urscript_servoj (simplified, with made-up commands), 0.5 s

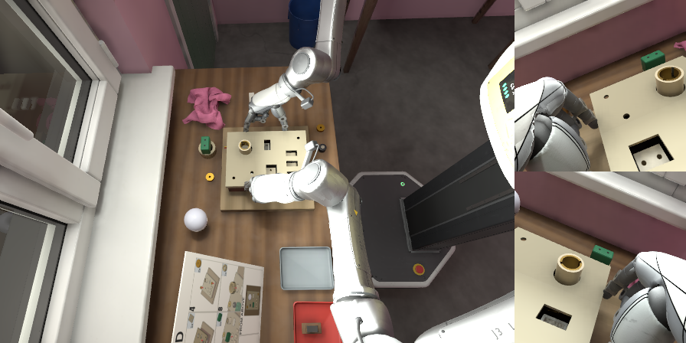R joints 62 58 -104 117 8 -51 122, 577 -155 90, 1 25 -97, 100 -5 0, 69, tips 9 -9 133, 16 105 136, 7 47 80, -11 44 71. L joints 61 40 -96 114 15 -68 119, 574 23 91, 2 -24 -97, -100 -7 0, 69, tips 9 11 132, 17 -103 136, 6 -47 80, -11 -43 71. Torso joints 800. Base. Camera 578 290 871, 2 -37 -93, -100 0 -3
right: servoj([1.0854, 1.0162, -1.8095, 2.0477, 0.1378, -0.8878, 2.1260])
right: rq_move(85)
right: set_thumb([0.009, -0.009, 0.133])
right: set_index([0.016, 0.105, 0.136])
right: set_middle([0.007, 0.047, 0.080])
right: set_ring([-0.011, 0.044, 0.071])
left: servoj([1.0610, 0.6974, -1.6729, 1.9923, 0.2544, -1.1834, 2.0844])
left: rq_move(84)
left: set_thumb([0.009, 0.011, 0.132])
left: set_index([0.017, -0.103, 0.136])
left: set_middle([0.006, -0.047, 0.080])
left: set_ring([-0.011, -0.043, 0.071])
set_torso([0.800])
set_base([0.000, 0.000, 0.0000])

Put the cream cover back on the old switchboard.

right: servoj([1.0777, 1.0008, -1.8091, 2.0277, 0.1303, -0.8721, 2.1173])
right: rq_move(123)
right: set_thumb([0.009, -0.006, 0.133])
right: set_index([0.020, 0.098, 0.138])
right: set_middle([0.007, 0.047, 0.081])
right: set_ring([-0.011, 0.043, 0.071])
left: servoj([1.0356, 0.6856, -1.6698, 1.9701, 0.2240, -1.1635, 2.0945])
left: rq_move(121)
left: set_thumb([0.010, 0.006, 0.133])
left: set_index([0.019, -0.099, 0.137])
left: set_ring([-0.011, -0.044, 0.071])
set_base([0.000, 0.000, 0.0002])
